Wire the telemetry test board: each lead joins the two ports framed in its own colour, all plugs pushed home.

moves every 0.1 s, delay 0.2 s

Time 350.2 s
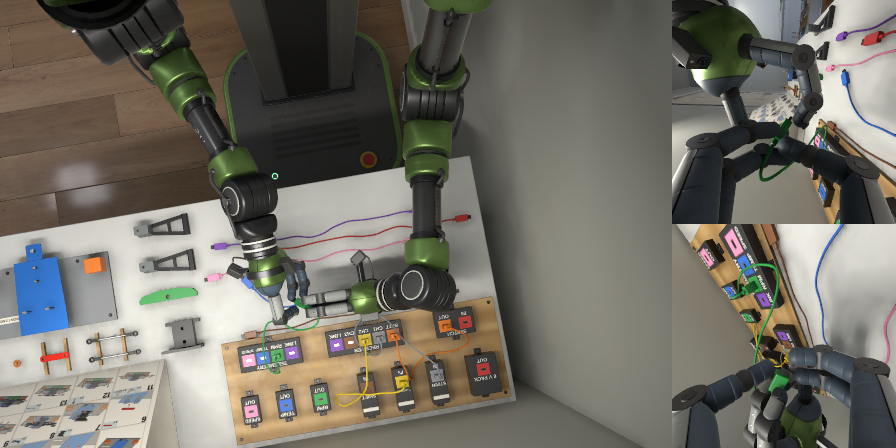C586 R478819241540572443515556581018t500481629i512514629m488517630e415799361 L481815240402512484512599499000t500503625i512488633m488502625e536800335

R498497503501501499500
R494495506502503498500
R487492513504507496500 L501500499499501499500
R481488518507511494500t500503500i500497500m500497500 L501500495497502497500
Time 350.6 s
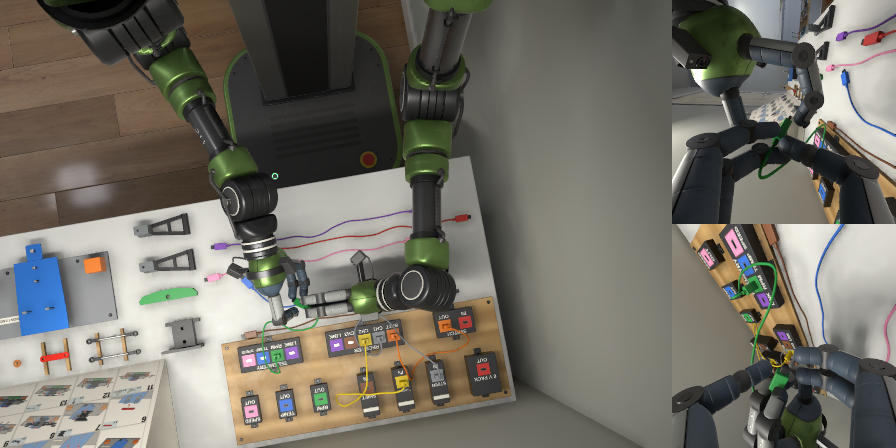C586 R478819241540572443516556581021t500480629i512518630m488518630e415799361 L481815240402512484512599499000t500504627i512488633m488500627e536800335

R483487518510512493500t500502499i500499500m500499500 L502500487494505493500
R490489514513510492500t500509495i500493497m500493497 L503501479491509489500
R499493508516508491500t500502499i500499500m500499500 L504502472488511486500
R506495503517506490500t500508496i500494497m500494497 L504502469487512485500
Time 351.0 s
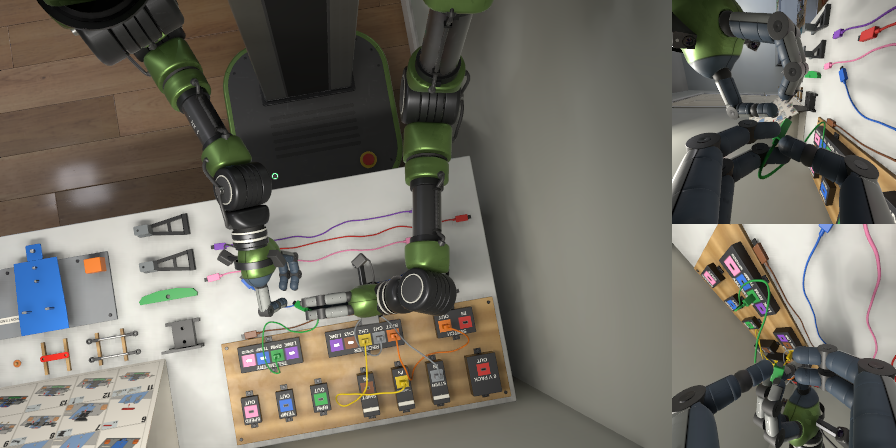C586 R473816246538574444527549583018t500482629i512516630m488517630e412797364 L481815238402515486515599496000t500504627i512488633m488500627e536799333

R509496500518505490500t500499502i500500501m500500501 L504502469486512485500t500488492i500518489m500505497
R511496500518504490500t500505499i500495499m500495499 L504501470486513485500t500486489i500520487m500507496
R511496501518503490500t500496503i500503502m500502502 L504501471486513485500t500484487i500522485m500509494
R511497501518503490500t500497503 L504500470486512484500t500482484i500524483m500510493
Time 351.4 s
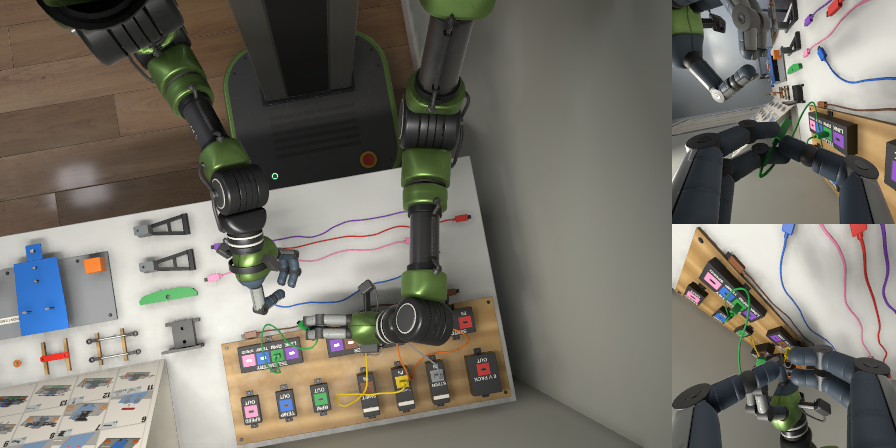C586 R474814247543579455539529588008t500488626i512512628m488513628e416799360 L482816229404529496529593479000t500504627i512488633m488500627e535794320

R510497500518503490500 L503501470486512484500t500480482i500526481m500511492
R510497500518504490500i500502501m500502501 L503501470486512484500t500479481i500527480m500512491
R510496500517504490500 L503501470486512485500
R510497500517504490500 L504501470486512485500i500528480
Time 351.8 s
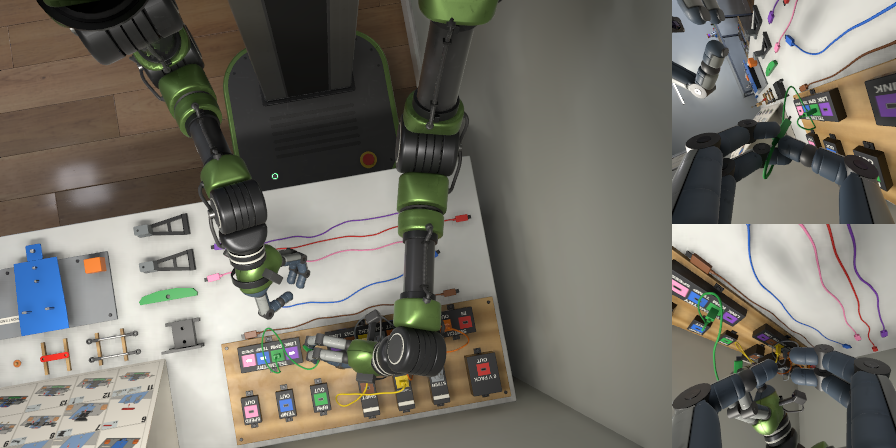C586 R477813248551581471544505590012t500485629i512514630m488514630e421801352 L484817218411546504541582460000t500503626i512488633m488502626e533788309

R510497500518504490500 L504501471486512485500
R510497500518504490500 L503501471486512484500
R510497500518504490500 L503502471486512485500
R510498500518504490500 L503503472486512485500
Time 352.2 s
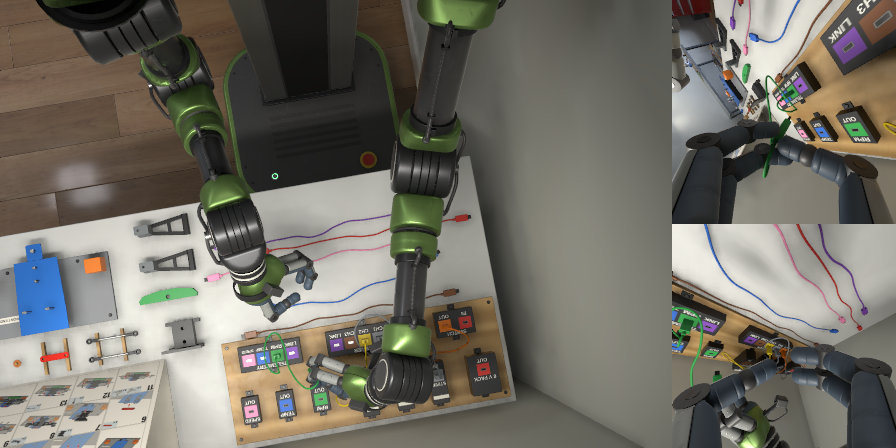C586 R481812248559579485548481586013t500484630i512515630m488515630e426802343 L485819208422562508546566441000t500503626i512487634m488503625e530782299

R510498499517504490500 L503509478489510488500t500480482i500527481m500510493
R510498500517504490500 L502516485492506491500t500483486i500525484m500508495
R510498500517504490500 L501524493t500486489i500522486m500505497
R511497500518504490500 L501528498498501498500t500488492i500519488m500503498
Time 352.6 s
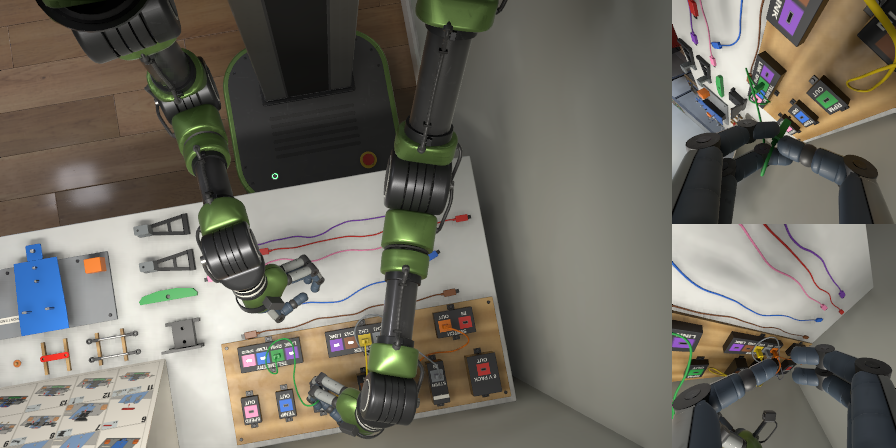C586 R485812248568574498548458577013t500484630i512515630m488515630e429802335 L487820198435575508547548426000t500503626i512487634m488503626e527775293

R511498500518504490500 L501529501t500491494i500517490m500501499
R511498500518504490500 L501527501499500500500
R510498500518504490500 L500519500
R510498501517504490500 L500511498
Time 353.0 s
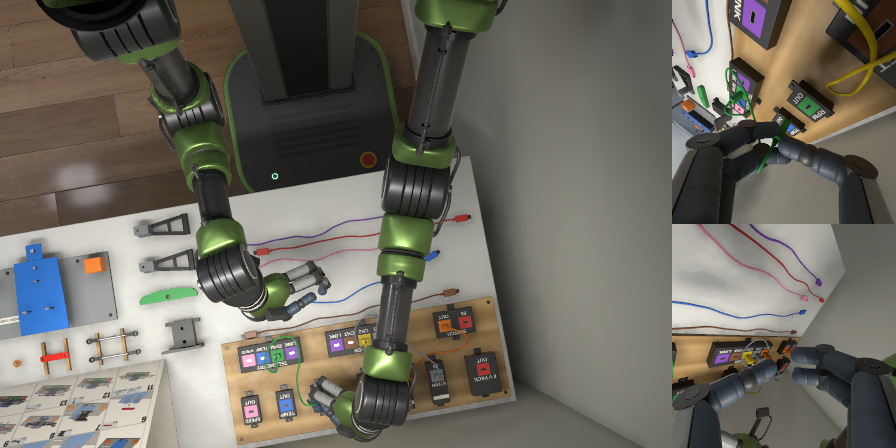C586 R488811248576564509545438564013t500484630i512515630m488515630e431802328 L487829196438578507547544423000t500503627i512488634m488501627e526774291

R510498501517504489500 L501504495
R510498501517504489500 L502500493
R510498500518504490500
R510498500518504490500 L501497498
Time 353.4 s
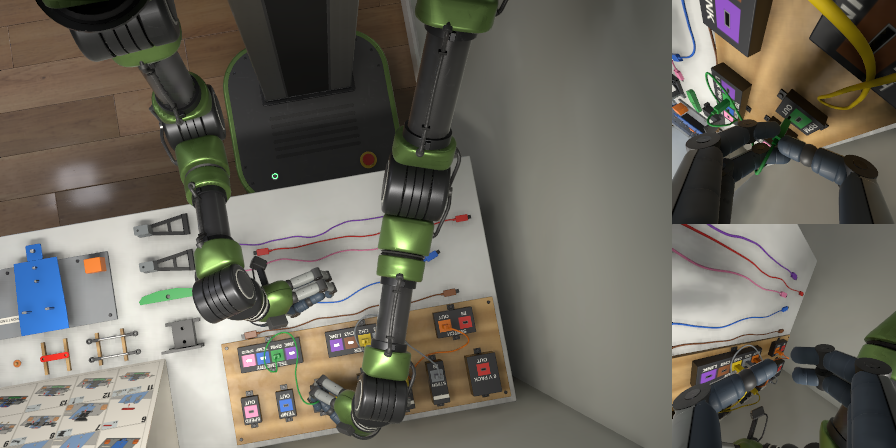C586 R492810248584552517540421547013t500484630i512515630m488515630e432801323 L487835195438578507547543423000t500503627i512488634m488501627e526773290

R511499501518504490500
R511499501517504490500
R509499501515503491500 L500498502
R507498501511502493500
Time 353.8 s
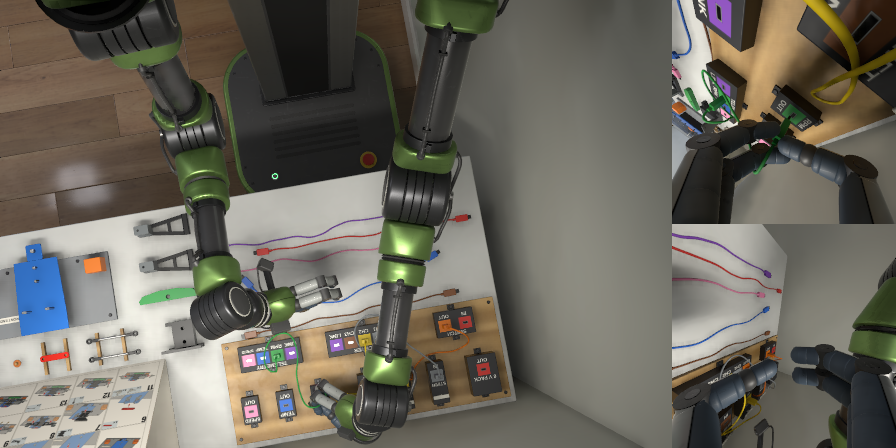C586 R496810248590538523531409527013t500484630i512515630m488515630e432801320 L488835193438578506547543423000t500503627i512488634m488501627e526771289

R504499501507501496500
hold
hold
hold
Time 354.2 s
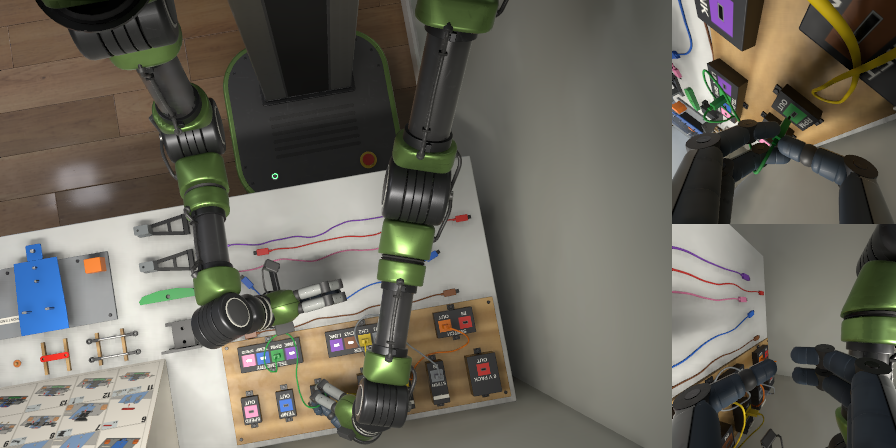C586 R498809248593526525524404512013t500484630i512515630m488515630e433800318 L488834193438578506547543423000t500503627i512488634m488501627e526771289

hold
hold
R501499502
hold
hold
R501500501
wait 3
L502501501498503498500
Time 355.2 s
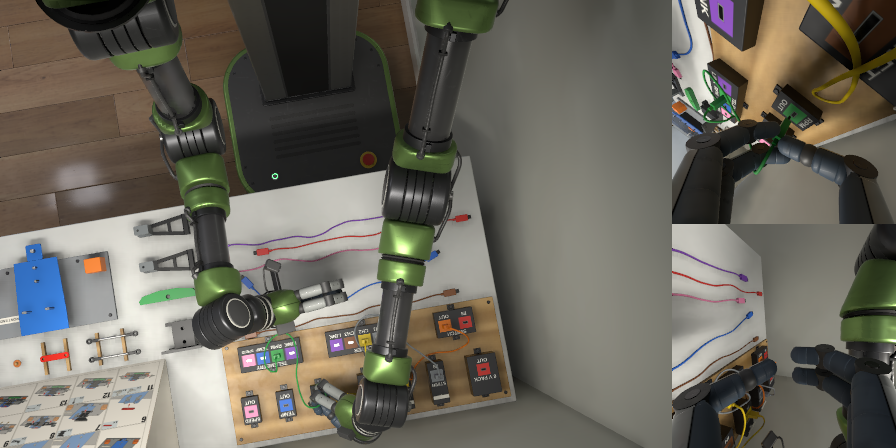C586 R499809248593525525523403511013t500484630i512515630m488515630e433800318 L488834194438578506547543423000t500503627i512488634m488501627e526771289

L503502501496506497500
L502503501496506497500
L500504501497505498500
L498504500
L497504500
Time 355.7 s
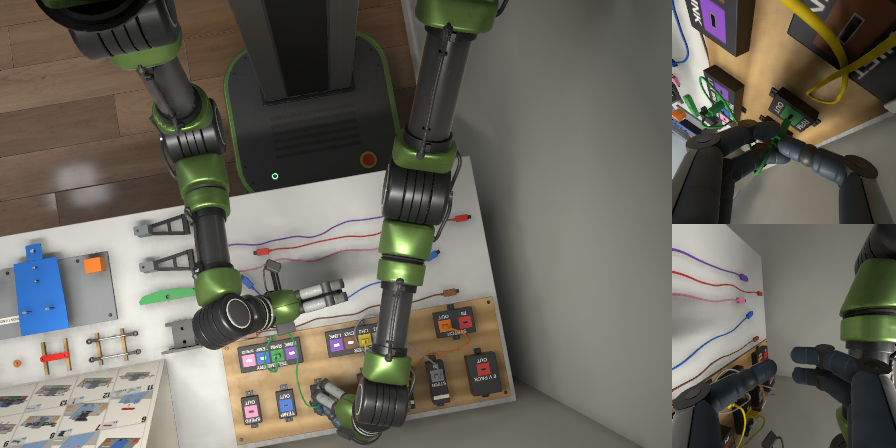C586 R499809248593525525523403511013t500484630i512515630m488515630e433800318 L488835193440580507544540419000t500503627i512488634m488501627e526771289

R500499501 Lt500489492i500518489m500504497
L498503501t500487490i500520487m500506496
Lt500485488i500522486m500508495
Lt500483486i500525484m500510494
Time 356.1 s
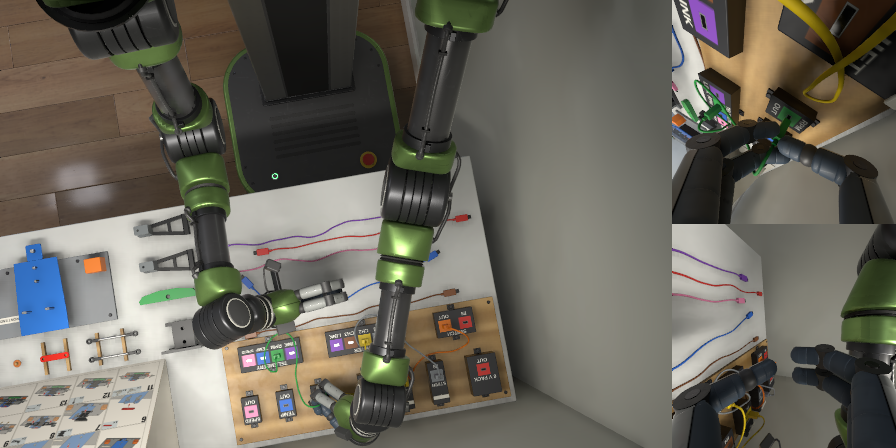C586 R499809248593526525523403511013t500484630i512515630m488515630e433800318 L488836193441581507542538418000t500503627i512487634m488501627e526770288

Lt500481483i500526481m500511492
Lt500479481i500528480m500512491
hold
Lt500480481
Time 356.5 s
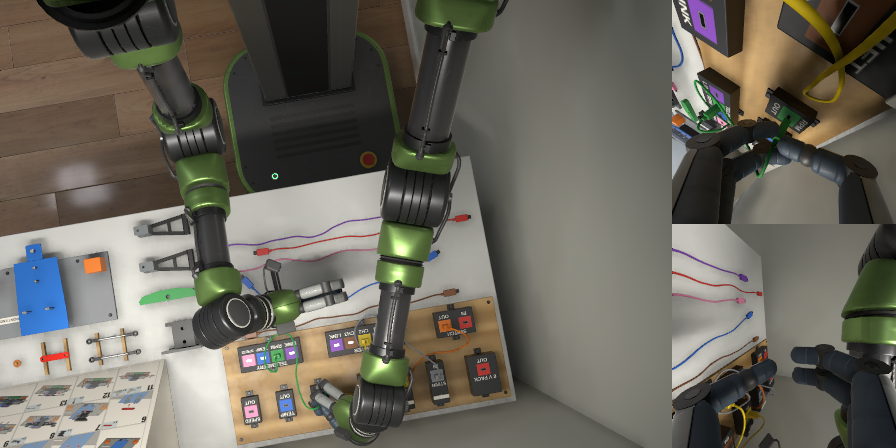C586 R499809248593526525523403511013t500484630i512515630m488515630e433800318 L488836193441581507542538418000t500503626i512487634m488502626e526770288

hold
L500502502
L501504503500501500500
L501507503500503500500
L500511503500505500500
